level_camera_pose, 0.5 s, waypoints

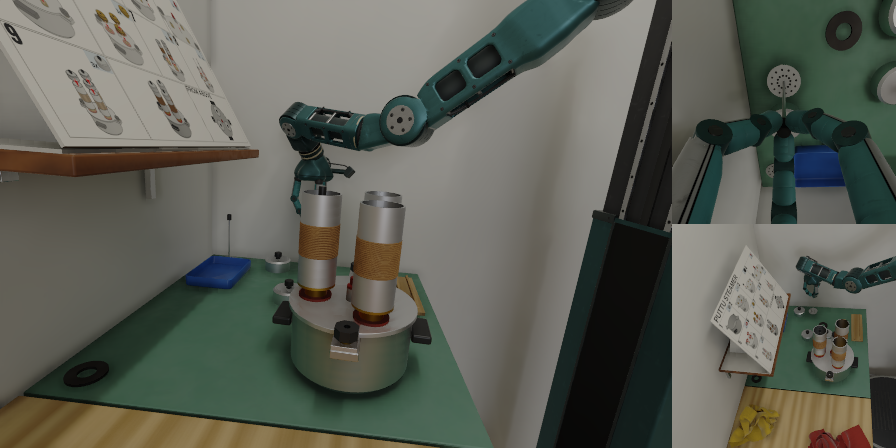R -51 185 879, 0 100 0, -59 0 -81, 7, tips 0 -11 152, 9 5 152, -11 7 152. Base. Camera 341, 2 22 97, 100 -7 0
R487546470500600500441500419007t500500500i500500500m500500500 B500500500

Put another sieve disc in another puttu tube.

R486544468499600502443501418000t500512493i483491489m516491490
